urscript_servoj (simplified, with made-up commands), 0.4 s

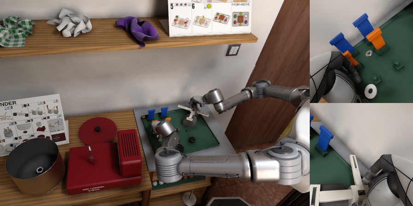R joints 45 42 -66 112 20 -87 92, 629 -148 912, 1 4 -100, 96 -27 0, 18, tips 15 28 133, 17 77 135, 7 48 68, -11 46 60. L joints 61 46 -92 92 29 -34 65, 692 132 842, 2 -1 -100, -87 49 -2, 23, tips 15 -23 122, 17 -78 123, 7 -47 81, -11 -43 72. Torso joints 808. Base. Camera 176 842 1915, 46 -58 -67, -74 -67 7
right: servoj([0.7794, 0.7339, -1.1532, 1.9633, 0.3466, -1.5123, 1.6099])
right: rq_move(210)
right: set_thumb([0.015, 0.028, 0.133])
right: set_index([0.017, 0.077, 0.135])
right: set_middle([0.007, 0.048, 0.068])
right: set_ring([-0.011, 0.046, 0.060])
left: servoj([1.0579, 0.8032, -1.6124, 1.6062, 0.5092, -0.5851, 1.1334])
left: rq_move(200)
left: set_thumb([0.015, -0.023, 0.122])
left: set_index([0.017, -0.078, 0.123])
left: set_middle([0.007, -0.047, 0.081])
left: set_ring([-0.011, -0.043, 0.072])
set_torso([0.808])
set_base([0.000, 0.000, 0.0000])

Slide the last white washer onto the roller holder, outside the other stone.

right: servoj([0.7827, 0.7366, -1.1492, 1.9728, 0.3503, -1.5210, 1.6098])
right: rq_move(246)
right: set_thumb([0.016, 0.068, 0.115])
right: set_index([0.023, 0.034, 0.116])
right: set_middle([0.007, 0.049, 0.068])
right: set_ring([-0.011, 0.046, 0.061])
left: servoj([1.0249, 0.7765, -1.5991, 1.5906, 0.4689, -0.5954, 1.1474])
left: set_thumb([0.015, -0.024, 0.122])
left: set_ring([-0.011, -0.043, 0.071])
set_base([0.000, 0.000, 0.0002])
